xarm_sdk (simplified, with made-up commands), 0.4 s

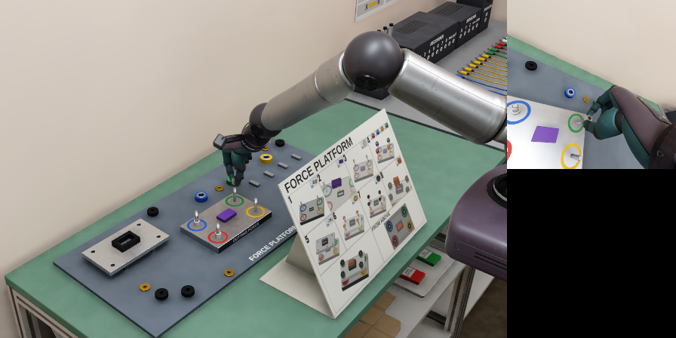R 691 106 94, 0 0 -100, 94 -34 0, 2, tips 15 35 124, 16 58 125, 7 45 63, -10 42 56, -22 42 51. Base. Camera -165 1119 951, 52 -67 -53, -78 -62 1
arm.set_servo_cartesian([691.4, 105.6, 93.7, 179.9, -0.1, 70.0])
arm.set_gripper_position(14)
arm.move_thumb(14.7, 34.9, 124.1)
arm.move_index(15.9, 57.7, 125.0)
arm.move_middle(6.8, 45.5, 62.9)
arm.move_ring(-10.0, 42.3, 56.0)
arm.move_little(-21.9, 42.2, 50.7)
base.move(0.0, 0.0, 0.0)

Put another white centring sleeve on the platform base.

arm.set_servo_cartesian([691.7, 106.3, 81.7, 179.9, -0.1, 70.0])
arm.set_gripper_position(0)
arm.move_thumb(16.9, 49.4, 119.3)
arm.move_index(18.0, 45.1, 120.3)
arm.move_middle(6.8, 44.6, 63.3)
arm.move_ring(-10.5, 41.8, 56.6)
arm.move_little(-21.6, 42.2, 50.6)
